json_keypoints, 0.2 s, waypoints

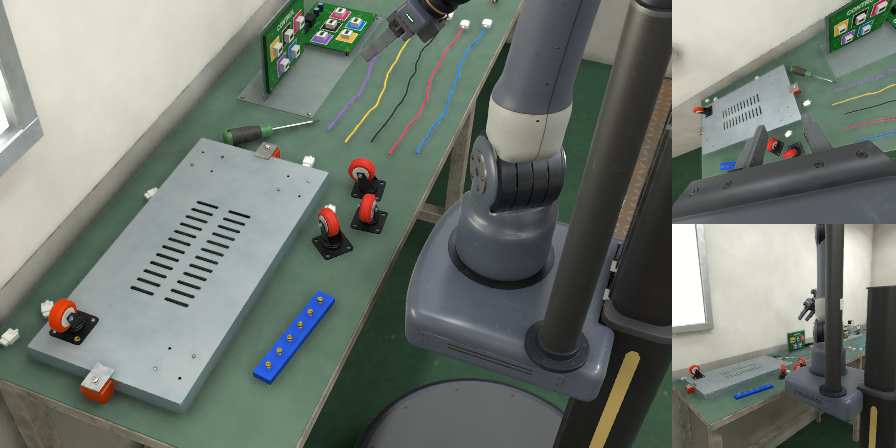R 343 -178 278, 65 14 -75, -4 -98 -21, 50. Base. Camera -57 944 1049, 27 -66 -70, -92 -39 0
{"arm": {"points": [264.9, -194.1, 368.0, 343.8, -143.9, 285.2, 341.3, -212.0, 270.8]}, "base": [0.0, 0.0, 0.000]}

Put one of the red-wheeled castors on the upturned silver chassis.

{"arm": {"points": [275.3, -190.3, 323.7, 345.8, -142.8, 232.4, 346.0, -210.2, 222.9]}}
